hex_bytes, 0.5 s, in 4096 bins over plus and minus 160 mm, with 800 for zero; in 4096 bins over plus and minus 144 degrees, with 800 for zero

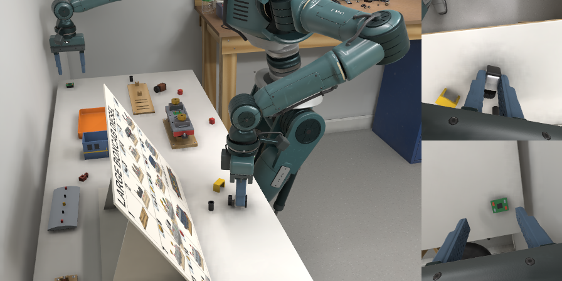R -482 573 1504, 0 100 0, -97 0 -24, 67. L 69 611 824, 0 100 -1, -9 -1 -100, 19. Base. Camera 1485, 0 49 87, 100 0 0

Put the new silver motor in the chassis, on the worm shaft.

8098038028008008006437C47B156E7FF7FF816FFF800800800
